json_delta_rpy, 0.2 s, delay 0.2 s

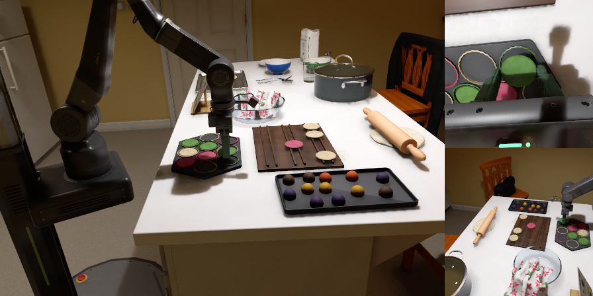R 442 -268 53, 0 0 -100, -44 -90 0, 56. Base. Camera 55 -1146 503, 36 83 -42, 90 -42 -7

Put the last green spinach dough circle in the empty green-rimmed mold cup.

{"arm": {"position": {"x": 0.0, "y": 1.0, "z": -13.7}}}
